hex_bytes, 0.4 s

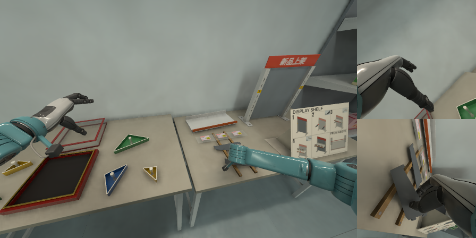R 353 542 401, 65 76 -5, 3 4 100, 5, tips 15 36 124, 21 54 126, 4 60 126. L -330 236 355, 4 71 70, -4 71 -71, 96, tips 15 12 123, 21 -106 124, 4 -106 125. Base. Head -12 35. Camera 589, 0 57 82, 100 0 0

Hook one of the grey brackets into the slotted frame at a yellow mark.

7997F9787800800800FFF81C8EF7A87F47847C48007B47DF800800800800800800000800800800800800800800800800800800800800800
